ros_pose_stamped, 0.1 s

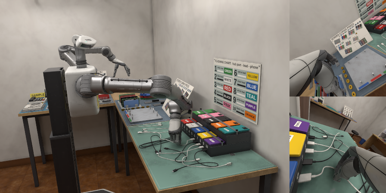R 563 -307 10, 13 -6 -99, -57 -82 -3, 0, tips 19 47 124, 19 59 125, 7 48 69, -11 46 61. L 356 449 332, 0 0 -100, -100 0 0, 104, tips 9 10 133, 25 -112 135, 6 -113 135, -11 -113 131. Base. Camera 86 -1536 633, 22 95 -24, 97 -24 -5
right_pose: {position: {x: 0.5627, y: -0.3074, z: 0.0095}, orientation: {x: 0.951, y: -0.302, z: 0.070, w: 0.008}}
right_gripper: {position: 0.0000}
right_thumb: {thumb_x: 0.0189, thumb_y: 0.0471, thumb_z: 0.1237}
right_index: {index_x: 0.0190, index_y: 0.0593, index_z: 0.1246}
right_middle: {middle_x: 0.0073, middle_y: 0.0484, middle_z: 0.0687}
right_ring: {ring_x: -0.0109, ring_y: 0.0464, ring_z: 0.0605}
left_pose: {position: {x: 0.3557, y: 0.4487, z: 0.3325}, orientation: {x: 0.707, y: -0.707, z: -0.001, w: 0.001}}
left_gripper: {position: 0.1037}
left_thumb: {thumb_x: 0.0088, thumb_y: 0.0099, thumb_z: 0.1331}
left_index: {index_x: 0.0249, index_y: -0.1124, index_z: 0.1348}
left_middle: {middle_x: 0.0065, middle_y: -0.1126, middle_z: 0.1353}
left_ring: {ring_x: -0.0114, ring_y: -0.1132, ring_z: 0.1313}
base: {forward: 0.0000, left: 0.0000, turn_left: 0.000}

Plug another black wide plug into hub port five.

right_pose: {position: {x: 0.5633, y: -0.3092, z: 0.0085}, orientation: {x: 0.952, y: -0.299, z: 0.070, w: 0.009}}
right_thumb: {thumb_x: 0.0199, thumb_y: 0.0541, thumb_z: 0.1201}
right_index: {index_x: 0.0200, index_y: 0.0538, index_z: 0.1216}
right_middle: {middle_x: 0.0073, middle_y: 0.0479, middle_z: 0.0684}
right_ring: {ring_x: -0.0109, ring_y: 0.0457, ring_z: 0.0609}
left_pose: {position: {x: 0.3558, y: 0.4487, z: 0.3324}, orientation: {x: 0.707, y: -0.707, z: -0.001, w: 0.000}}
base: {forward: -0.0001, left: 0.0000, turn_left: 0.000}
